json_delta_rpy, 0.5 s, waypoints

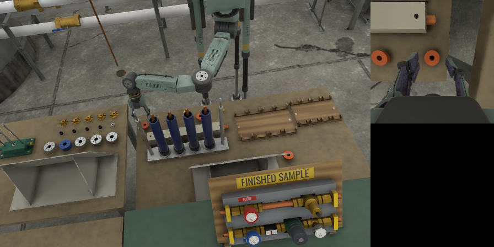R 524 -531 760, 24 0 -97, 0 -100 0, 62. Base. Camera 1563 -223 2007, -61 -5 -79, 10 99 -13

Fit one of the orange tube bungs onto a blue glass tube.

{"arm": {"position": {"x": -1.5, "y": 0.9, "z": -48.0}}}
